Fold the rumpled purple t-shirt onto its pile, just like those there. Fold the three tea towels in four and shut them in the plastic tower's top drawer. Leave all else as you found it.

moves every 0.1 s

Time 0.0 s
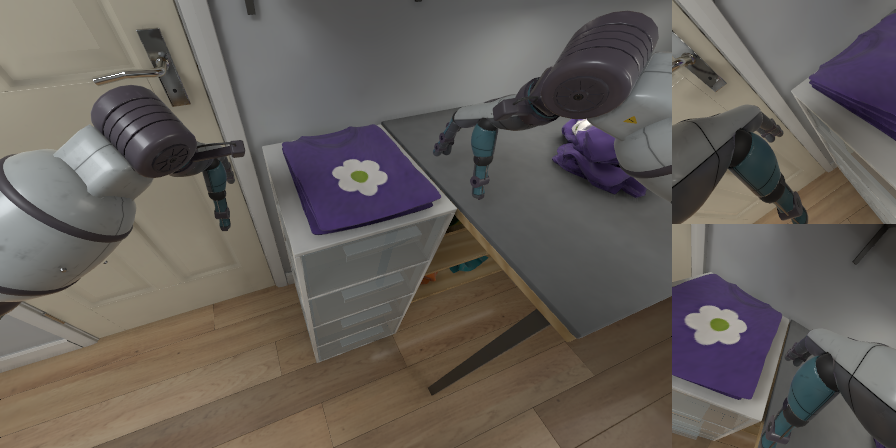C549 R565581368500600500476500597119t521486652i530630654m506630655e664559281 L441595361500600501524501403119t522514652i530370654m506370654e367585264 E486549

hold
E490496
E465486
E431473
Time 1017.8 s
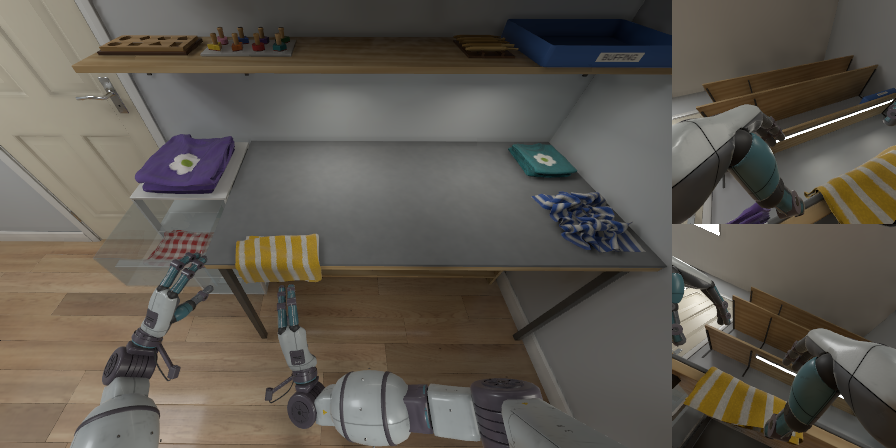C548 R470673337481507598498400507097t521499653i530616655m506616655e582645270 L413656347541520589491598482100t521502653i530382655m506382655e422650195 E500549

R527502505 L526521487510489495500e562510498
R525502505500499500500 L527521490510489496500e560508503
R521502506 L528520494507492497500e541504501
R516501508 L528518498503495499500e520500496
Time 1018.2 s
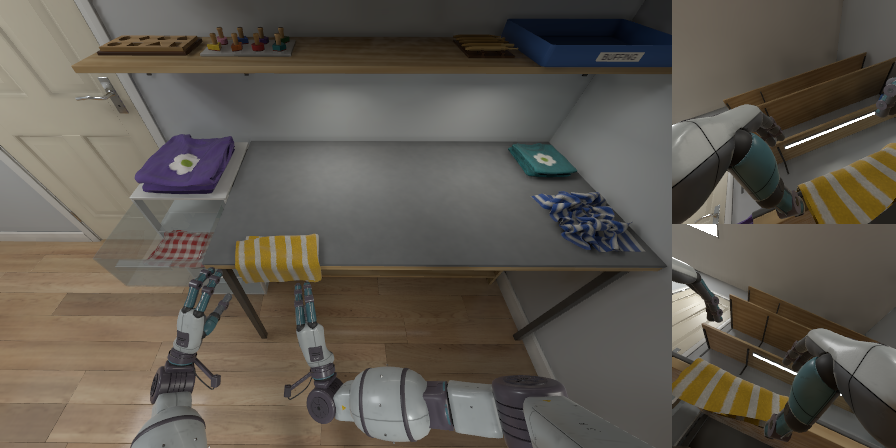C549 R480674339479507597498400507097t521499653i530616655m506616655e591642270 L423664343529507595498600493100t521502653i530382655m506382655e445653195 E500549

R511500509 L528518501500496500500e505498493
R509500509 L529518502500497500500e500498493
R509501510 L530518503500497500500e503499497
R509501510 L529516503500497500500e503500498
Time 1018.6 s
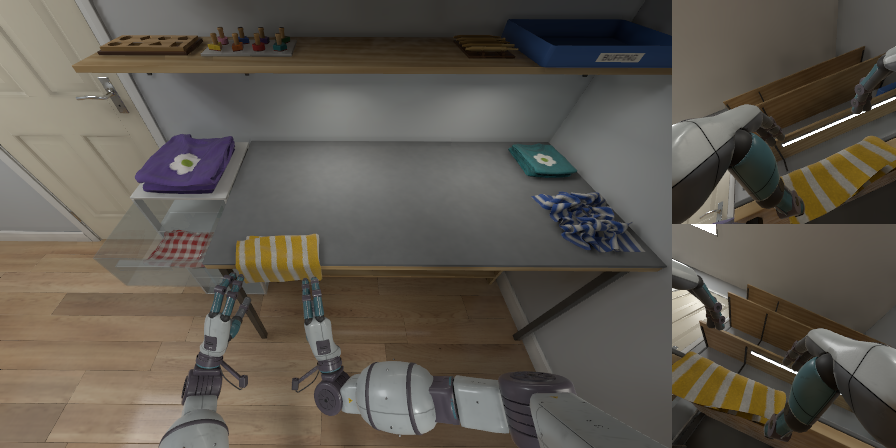C548 R484674344479507598498400507097t521499653i530616655m506616655e594641272 L436671345524506597499600494100t521502653i530382655m506382655e448653193 E500549

R506500506 L519510503e501500499
L506505501499499500500e498500499
L500500500e498499499
Le499499499
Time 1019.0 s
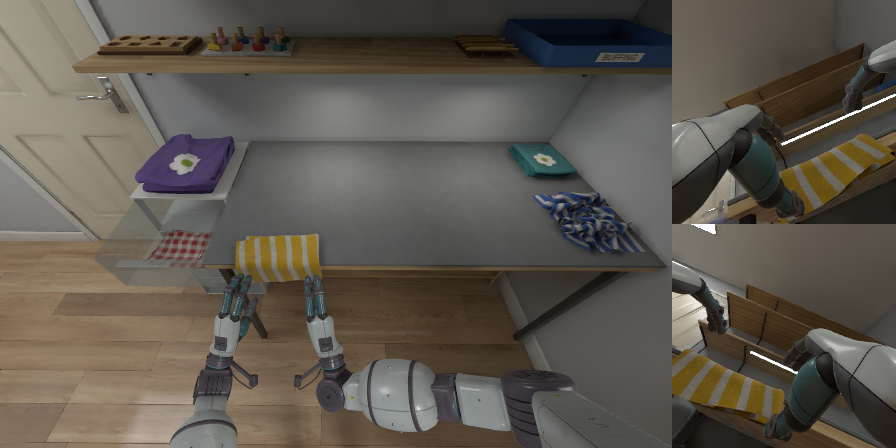C548 R485674345479507598498400507097t521499653i530616655m506616655e595640272 L439673345522507597499600493100t521502653i530382655m506382655e448653193 E500549

hold
R500500500
R499500502 L500501502t500503500i500497500m500497500
R498500505501500500500 L499502504501500500500t500506500i500493500m500493500
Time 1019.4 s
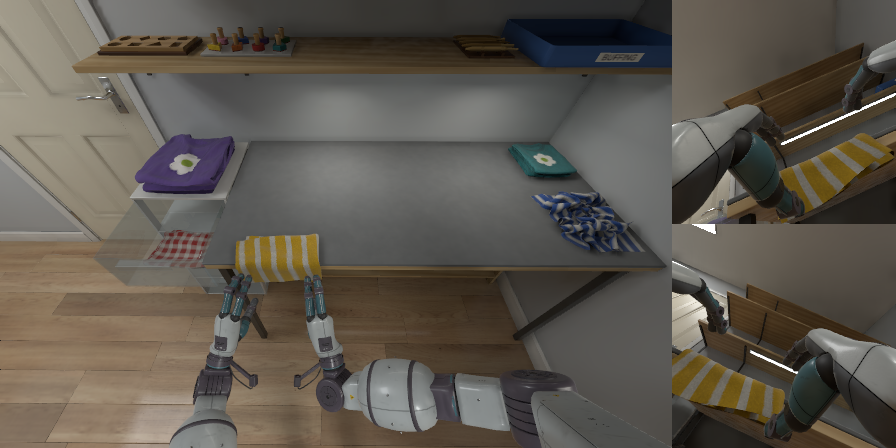C548 R485674345479507598498400507097t521499653i530616655m506616655e595640272 L439674346522507597499600493104t521504653i530380655m506380655e448653193 E500549

R497501507502500500500 L498503506t500507500i500493500m500493500
R497502507 L498504508502499499500
R498502507501501500500 L498504508
R498502507502501501500 L499504507502500500500
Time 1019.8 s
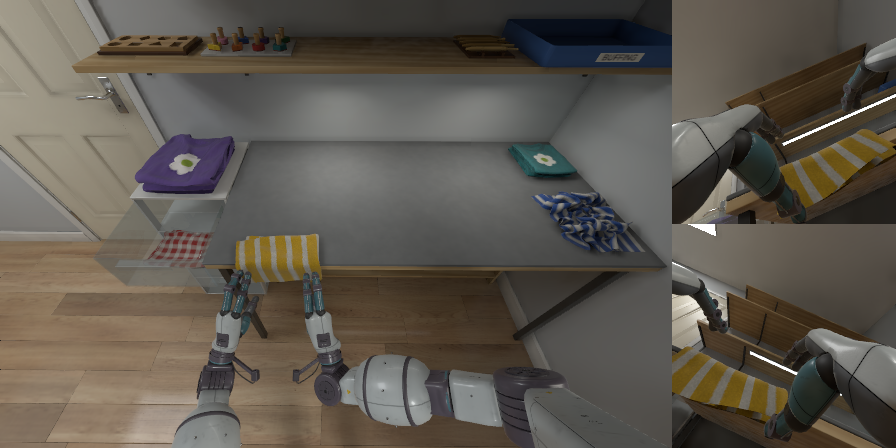C549 R484674348480504598499400504097t521499653i530616655m506616655e592641273 L438675349522504598500600496116t521510653i530374655m506374655e449654197 E500549

R498502507 L498504507502500500500
R497502507501501500500 L498504508
R498501510501501500500 L498503510501499500500
R499500514 L499501513
